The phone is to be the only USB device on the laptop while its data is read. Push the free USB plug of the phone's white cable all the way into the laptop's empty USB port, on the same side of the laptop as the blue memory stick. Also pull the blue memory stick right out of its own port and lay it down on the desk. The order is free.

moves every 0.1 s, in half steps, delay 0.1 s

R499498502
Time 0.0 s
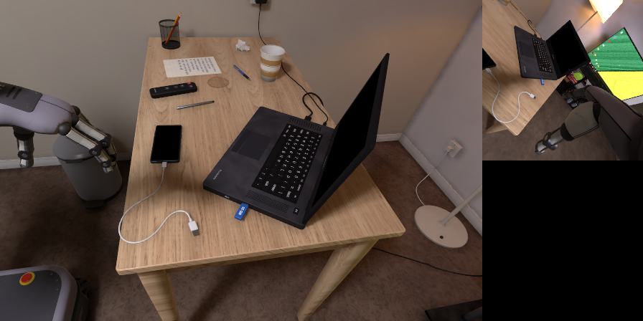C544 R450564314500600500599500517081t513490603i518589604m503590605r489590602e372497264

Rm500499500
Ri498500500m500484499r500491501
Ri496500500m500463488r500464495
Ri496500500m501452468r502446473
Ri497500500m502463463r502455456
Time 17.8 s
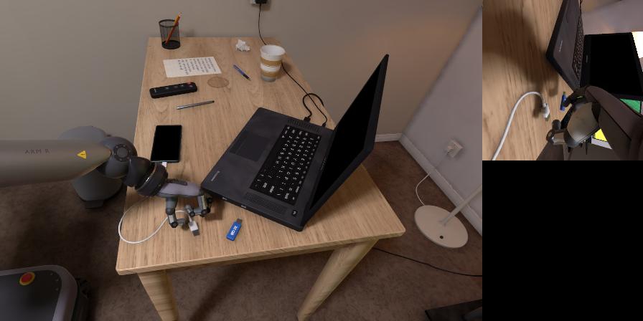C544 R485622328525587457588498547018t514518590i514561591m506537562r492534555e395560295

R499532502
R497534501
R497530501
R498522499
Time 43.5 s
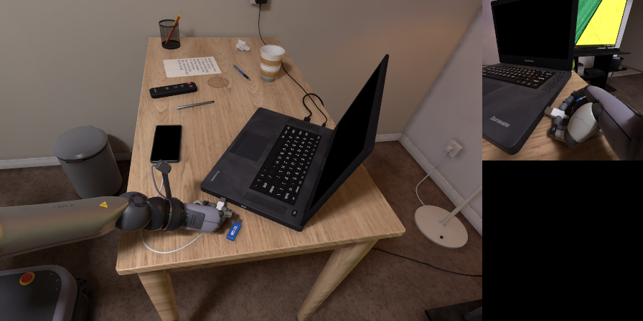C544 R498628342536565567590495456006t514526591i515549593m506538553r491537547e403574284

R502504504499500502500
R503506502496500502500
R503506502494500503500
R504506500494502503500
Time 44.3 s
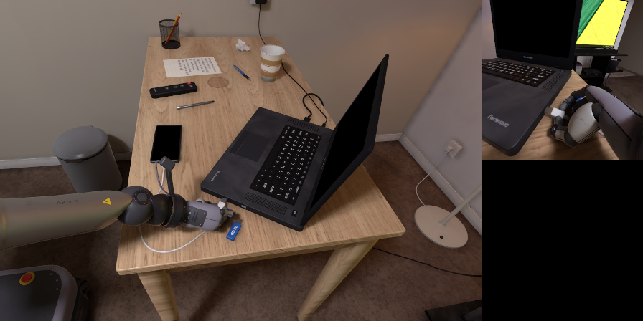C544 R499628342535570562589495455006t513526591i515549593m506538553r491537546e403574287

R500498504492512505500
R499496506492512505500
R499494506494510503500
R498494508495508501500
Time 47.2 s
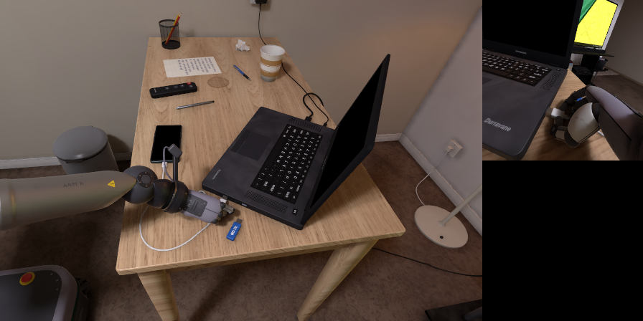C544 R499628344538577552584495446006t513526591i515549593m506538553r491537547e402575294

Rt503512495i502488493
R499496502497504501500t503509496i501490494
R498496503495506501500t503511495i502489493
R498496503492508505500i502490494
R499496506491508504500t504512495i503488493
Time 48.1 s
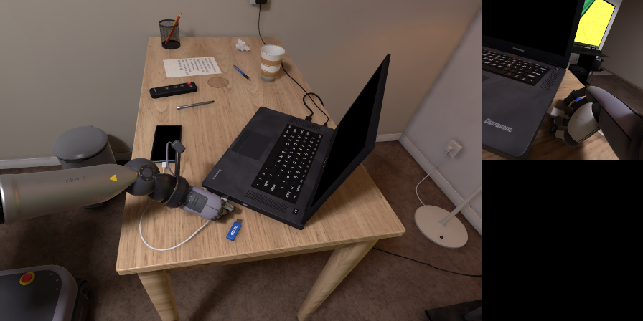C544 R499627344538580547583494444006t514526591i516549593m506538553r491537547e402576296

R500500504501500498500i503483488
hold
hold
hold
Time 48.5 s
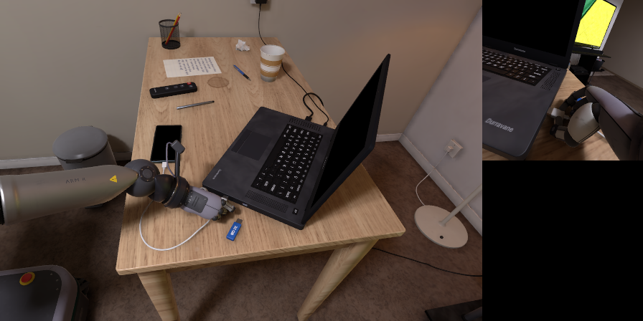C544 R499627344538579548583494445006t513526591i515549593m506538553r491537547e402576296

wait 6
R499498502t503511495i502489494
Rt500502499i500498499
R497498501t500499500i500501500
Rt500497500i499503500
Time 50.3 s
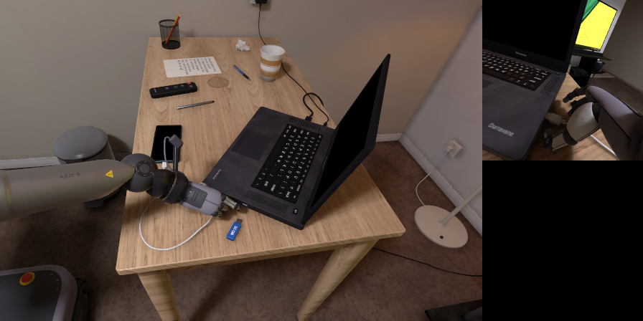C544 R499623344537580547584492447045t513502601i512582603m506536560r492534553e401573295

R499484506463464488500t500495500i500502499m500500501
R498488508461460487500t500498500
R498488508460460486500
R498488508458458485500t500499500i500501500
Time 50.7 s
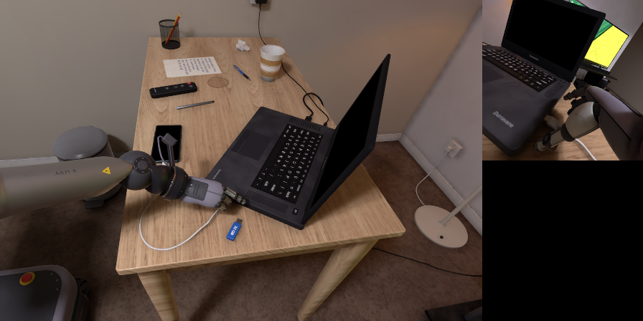C544 R499621344535586538591478466059t513491604i513588604m505537562r492533555e401572294

R496488507459458483500
R496490507459458483500
R496490507458460485500
R495490509458460485500
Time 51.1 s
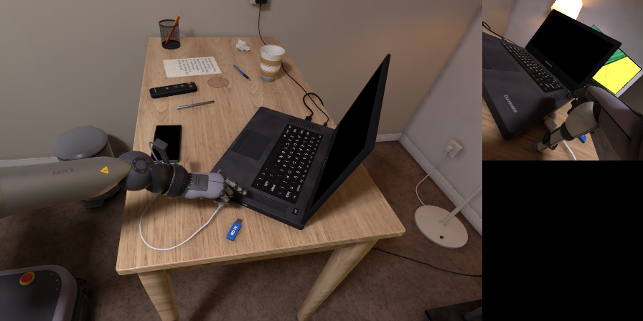C544 R499619345535590526594465494061t513490603i513589604m505537562r492533556e401571294

R497492510460460486500
R497494510460458486500
R496496507458458485500
R496498507458458485500
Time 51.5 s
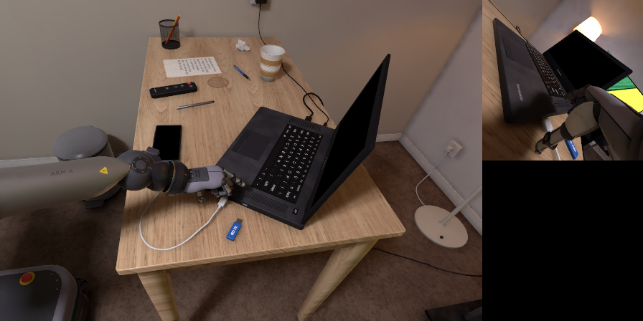C544 R498618346538592513589460523061t513490603i513589604m505537562r492533556e401571293

R496498507459460483500
R496500507459460483500
R495500509458458485500
R494500506458458485500
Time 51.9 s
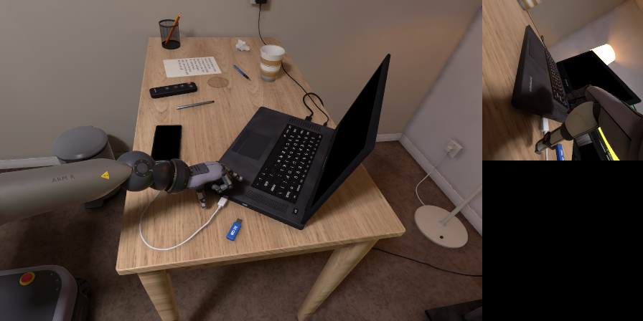C544 R498618347544590501577461551061t513490603i513589604m505537562r492533556e402572291

R494500506458458485500
R494500506460460486500
R496502507461462487500
R495502504466466487500
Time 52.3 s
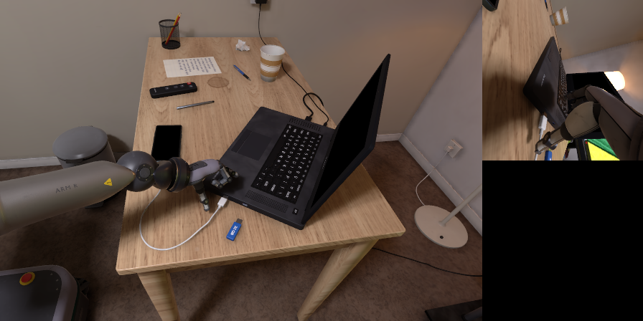C544 R498619347552585492560470575061t513490603i513589604m505537562r492533556e403575289

R495504504474472489500
R496504502482482492500
R496502502489490496500
R499500502
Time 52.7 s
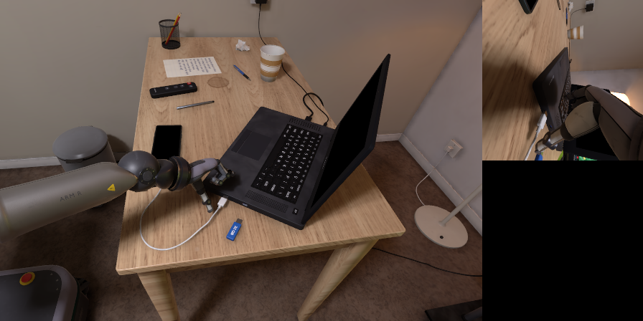C544 R498619348558580488545480587061t513490603i513589604m505537562r492533556e404578288

hold
hold
R497498501
hold
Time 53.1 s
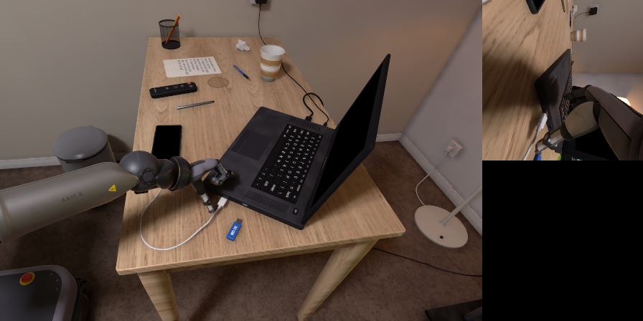C544 R498619348559580487543482588061t513490603i513589604m505537562r492533556e404578288

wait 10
Rt500504501i500496501
Rt500512501i500489501
Rt500513501i500489501
Rt500511500i500494500
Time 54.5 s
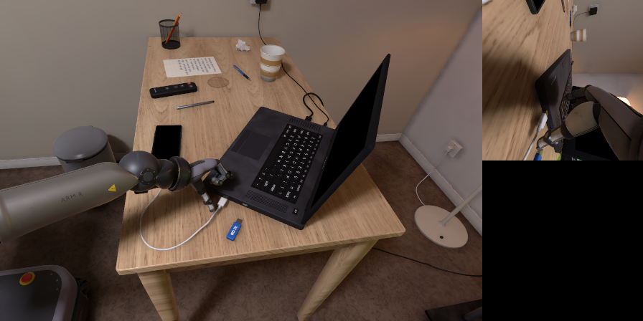C544 R498619348559579487543482588050t513497605i513581605m505537562r492533556e404578288

Rt500502499i500494500
Rt499503499
Rt500507500i500490500r500500499
Rt500502500i500499500r500501500
hold
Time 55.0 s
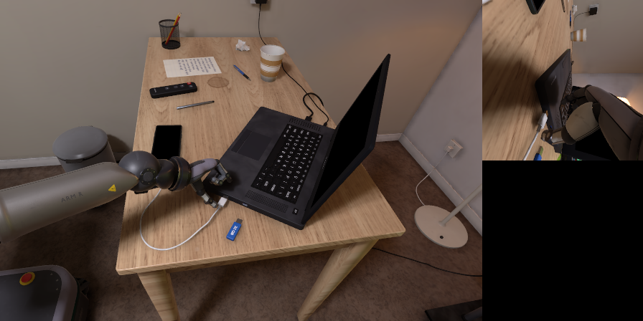C544 R498619348559579487543482588037t513505604i513573605m505537562r492533555e404578288

Ri500503500
hold
Rr500499500
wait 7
R498502499
R498508499
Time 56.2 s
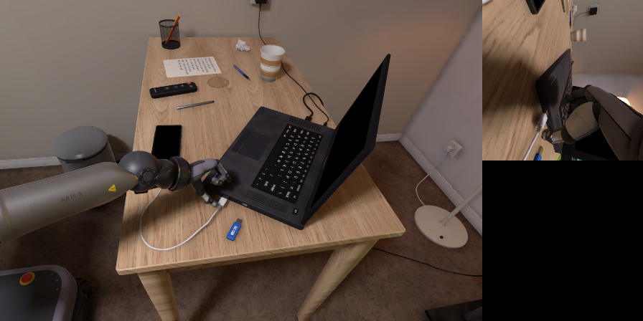C544 R498619348559579487543482588037t513505604i513573605m505537562r492533555e404578288

R499516497
R498522499
R500522500
R501520503
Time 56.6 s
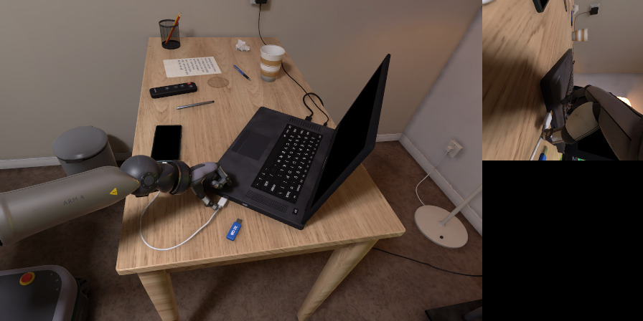C544 R498622347559579487543482588037t513505604i513573605m505537562r492533555e404579288

R501518505
R500518507
R500520507t500501500
R501522505
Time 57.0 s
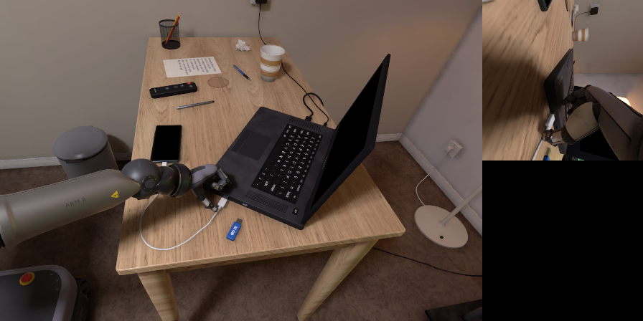C544 R498624348560579488543481588038t512504604i511573605m505537562r492533555e404580289

R501520505i503500501
hold
Rt501503501
Ri505499501
Rt502504501
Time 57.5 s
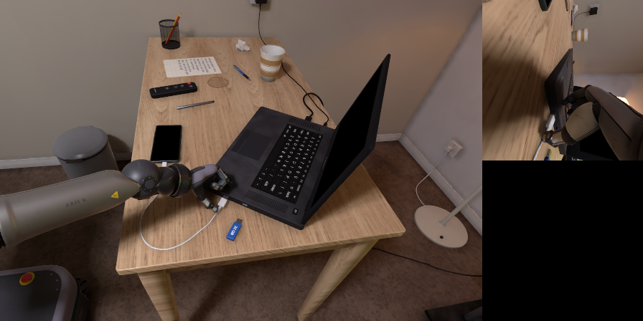C544 R498624348561579488543480588040t512503604i510574605m505537562r492533555e404581290

Rt502505500
Rt502504500i504496501
Rt501510500i502489500
Rt501511500
hold
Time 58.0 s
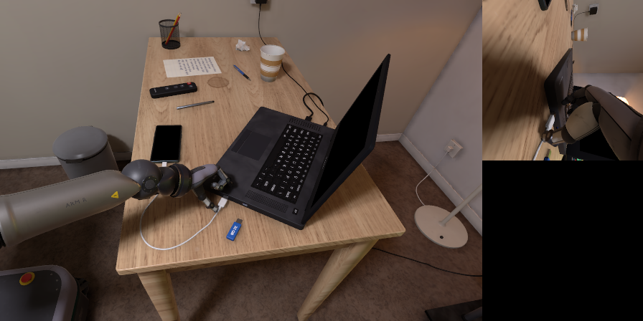C544 R498624348561579488543480588039t512504605i511574605m505537562r492533555e404581290

Rt501504500i503495500
Rt501508500i503490500m500500499r500501498
R499520502t501509500i503488500m500500498r500500498
Rt501511499i503486500m500500497r500500498
Rt501512499i503485500r500500498
Rt501512499i503483499m500500498
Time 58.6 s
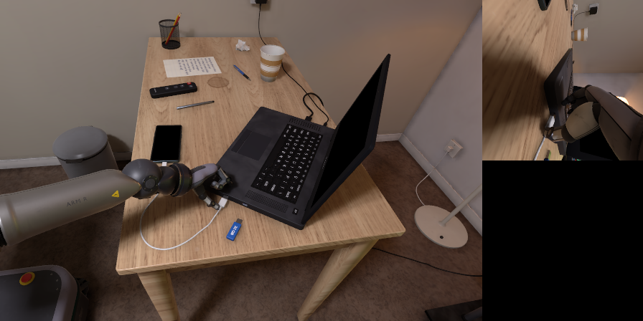C544 R498624349561579488543480588034t512509605i510573605m505537560r492534554e404581290

Rt501514499i503482499m500500498r500501498
Rt501515498i503481498
Rt502516498i504480498
Rt502518498i504479498m500500499r500500499
Rt502520497i504477497
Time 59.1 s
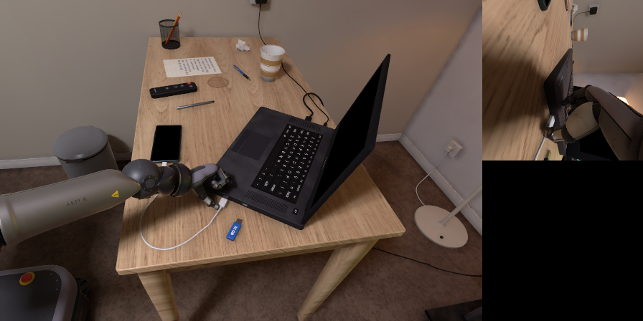C544 R498624348561579488543480588032t512509605i510571605m505537557r492535551e404581290

Rt502521496i504476496r500500499
R501522503t502523496i504476496m500500499
Rt502524495i504475495r500501499
Rt502526494i504475494
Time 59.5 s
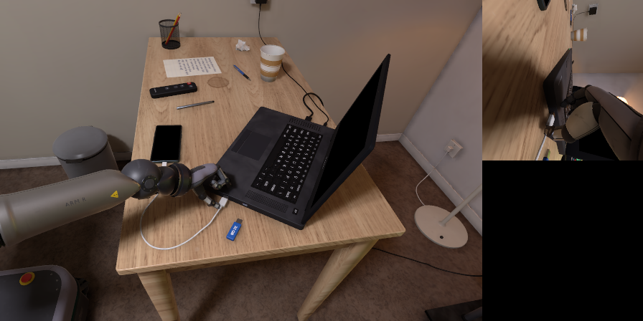C544 R498623348561578488543480588028t512511604i511566605m505537557r492535550e404581290

Rt502527494i504474494m500501499r500501499
Rt502529493i504474493m500501498r500500499
Rt500503500i501503501m500500505r500499505
Rt500503500i501506501m500500504r500499505
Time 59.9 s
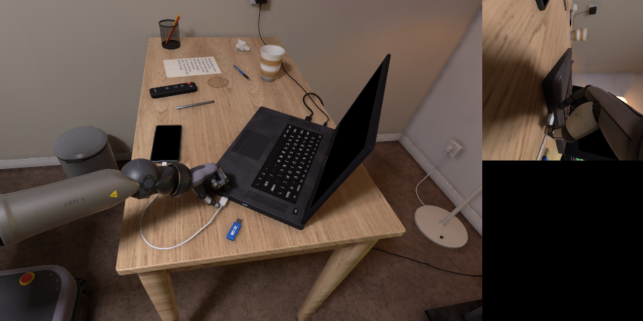C544 R498623348561578488543480588023t512513605i512559604m505537555r492536549e404581290

Rt500503500i501507502m500500503
Rt500504500i501508502m500500502r500499503
Ri501508502m500500502
Rt500505499i502506501
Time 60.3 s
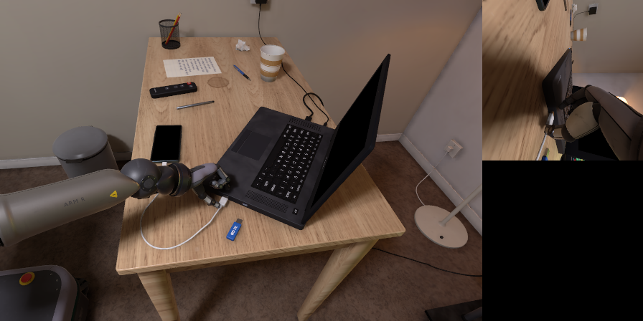C544 R498623348561578488543480588024t513513605i512562605m505537559r492534554e404581290

Rm500500502
Rt500506499
R501526505498498503500t500502500i502495500m500500502
Rt500501500m500500501
R500526507501498503500i502494500
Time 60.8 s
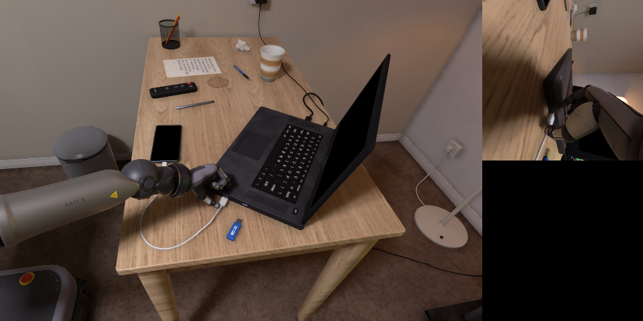C544 R498623348561578488543479588027t513512604i511566605m505537562r492533556e404581289

R501526505502498501500t500501500
R500528504503498502500t500501500i502494500
hold
R499526506501500503500t500501500i501494500
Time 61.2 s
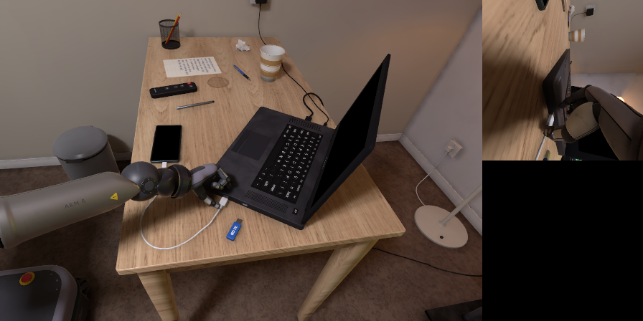C544 R499623348562578491542476587028t513510605i511564605m505536562r492533556e404580289

hold
Rt500503500i501496500
R500526504t501515498i503486497m500500499r500501498
Rt503528494i505474492m500500497r500500497
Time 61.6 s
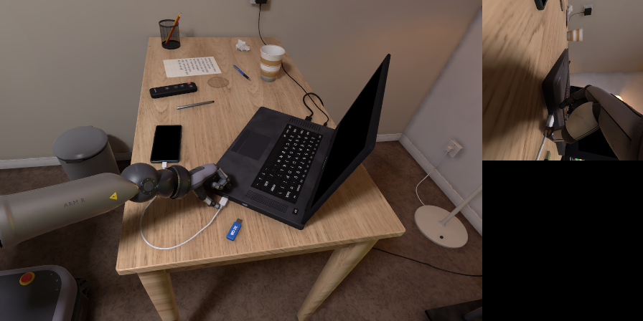C544 R499623349563577492543475587028t512509604i511563606m505536562r492533556e404580289

Rt504539488i507464485
Rm500500497r500500498
Rt504539487i506468486m500500497r500500498
Rt503534487i504479490r500500498
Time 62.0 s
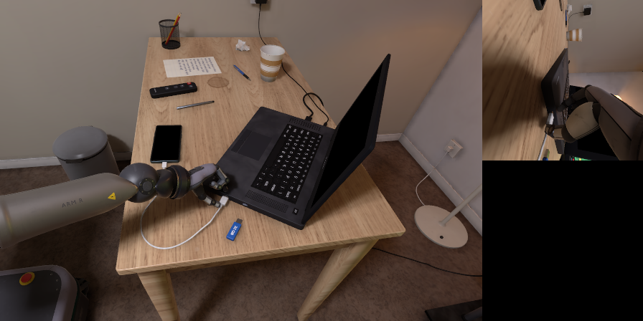C544 R498622348563577492543475587013t513517604i514547601m505536559r492534553e404579289

Rt502494503i496524511m500501503r500500503
Rt505491504m500501503
Rt507487505m500500505
Ri498515504m500500502
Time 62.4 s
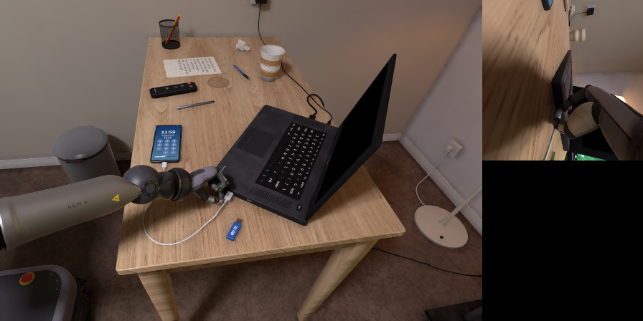C544 R498626349561578491543477587001t510527603i515544602m505537560r492534554e404581289

Rt505490502i498514502
Rt506490502i498513502m500500501
R503508499t506489501i498514501
Rt506488501i498512501e501512494
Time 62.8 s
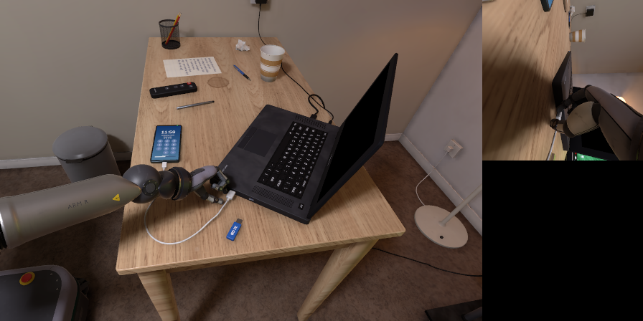C544 R498626349562578491542476587008t511525604i513553605m505537562r492534555e404581289

Rt506488501i498511501
Rt507488502i498510501
hold
hold
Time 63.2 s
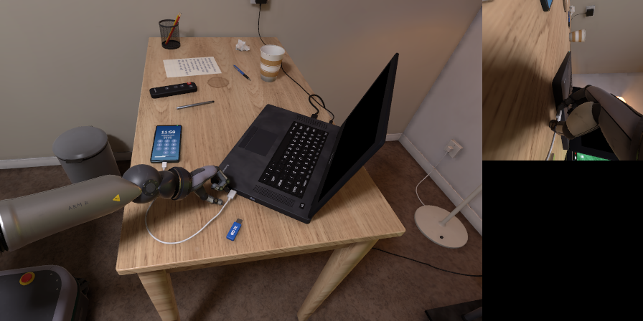C544 R498625349562578491542476588012t511523604i513558605m505537563r492534555e405581288

hold
Rt508488501
Ri499506501
R501510498t508481500i499512500
R499506497t509470498i500522498
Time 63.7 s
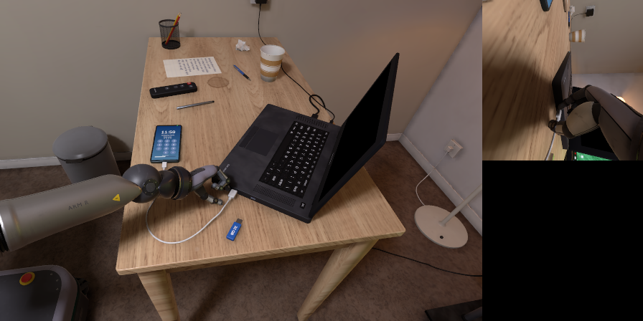C544 R498625349562578491542476588014t512522604i512561606m505537563r492534555e405581288

R498498496t510460495i501533495
R495490492t511453489i502541490
R493480491t511459486i502539487
R493468489t511474486i501518493
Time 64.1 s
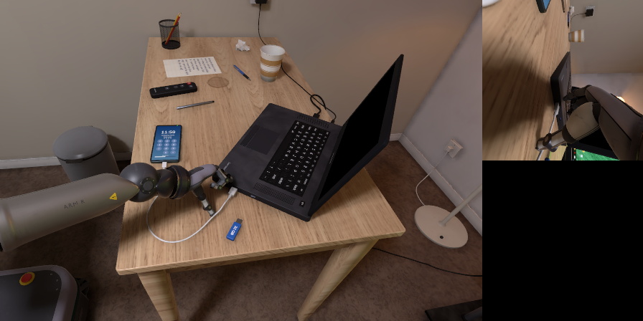C544 R498624348562578491542477588069t515484601i513593601m505537563r492534555e404580287

R493446480t505490493i500493504
R496430472t494509505i499486508
R502420462t493516510i499487507
R508416451t492517509
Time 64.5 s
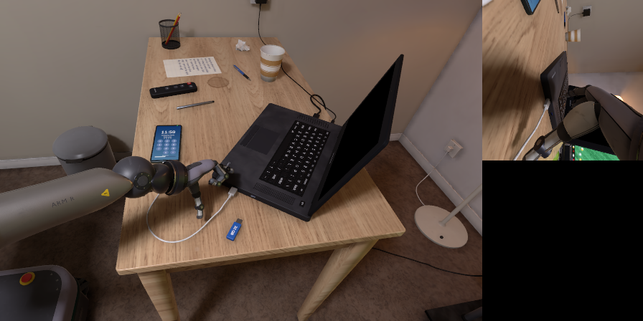C544 R497616345561578491543477587079t520474596i513594602m505537563r492534555e404575284

R512416444t494512505
R512426449t496506502
R507444460
R504464477
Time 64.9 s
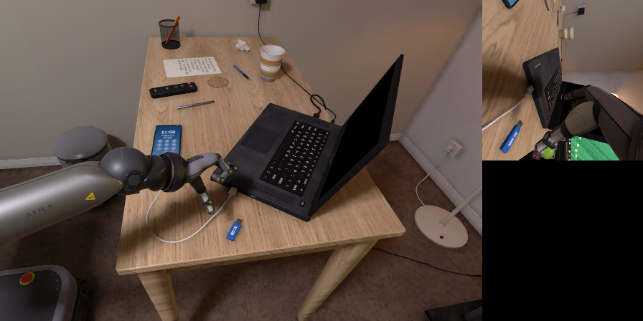C544 R499604337561579491543477587062t513489603i513589604m505537563r492534555e403572278

hold
hold
hold
hold
